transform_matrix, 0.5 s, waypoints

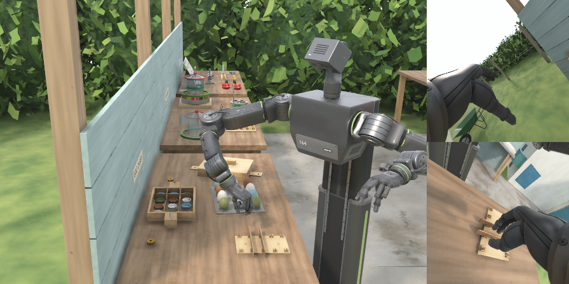R 420 -94 105, -1 1 -100, -54 84 1, 19, tips 12 24 104, 20 55 106, 5 55 105, -8 34 55, -18 33 50. L 420 400 321, 57 -5 -82, -82 7 -57, 81, tips 13 11 103, 20 -89 104, 5 -90 105, -8 -34 56, -18 -32 50. Base. Camera 1494 976 882, -62 -72 -32, -76 65 0
right matrix: -0.839 -0.544 -0.005 0.420 -0.544 0.839 0.005 -0.094 0.001 0.007 -1.000 0.105; gripper: 0.019; thumb: 0.012 0.024 0.104; index: 0.020 0.055 0.106; middle: 0.005 0.055 0.105; ring: -0.008 0.034 0.055; little: -0.018 0.033 0.050
left matrix: -0.091 -0.815 0.572 0.420 -0.996 0.075 -0.052 0.400 0.000 -0.574 -0.819 0.321; gripper: 0.081; thumb: 0.013 0.011 0.103; index: 0.020 -0.089 0.104; middle: 0.005 -0.090 0.105; ring: -0.008 -0.034 0.056; little: -0.018 -0.032 0.050
base: 0.000 0.000 0.000

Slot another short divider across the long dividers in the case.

right matrix: -0.649 -0.761 -0.005 0.414 -0.761 0.649 -0.001 0.005 0.004 0.003 -1.000 0.073; gripper: 0.020; thumb: 0.012 0.023 0.105; index: 0.019 0.055 0.106; little: -0.017 0.033 0.049
left matrix: -0.092 -0.815 0.572 0.420 -0.996 0.075 -0.053 0.401 0.000 -0.575 -0.818 0.321; thumb: 0.013 0.010 0.103; middle: 0.006 -0.090 0.105; little: -0.017 -0.032 0.051
